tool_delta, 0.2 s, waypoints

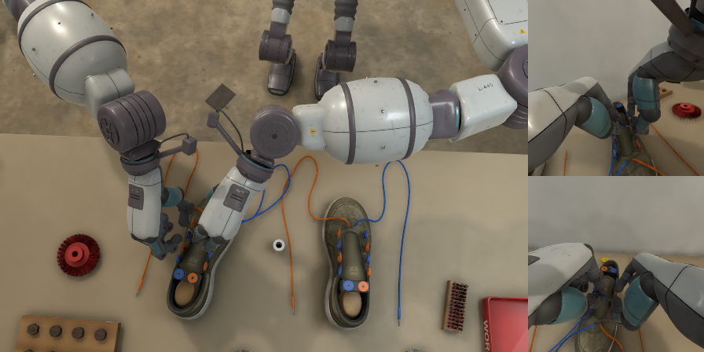R -170 901 143, 37 92 -15, -41 1 -91, 3, tips 24 41 133, 27 75 135, 9 55 93. L -130 887 132, -42 87 -27, 21 38 90, 0, tips 18 -44 155, 27 -62 154, 9 -56 79. Base. Camera 1023, -1 96 27, 100 1 0

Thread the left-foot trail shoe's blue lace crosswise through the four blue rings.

R482500498500498501499t500500500i500500500m500500500 L494502509500502499500t505479493i502515494m500500500 B500500500
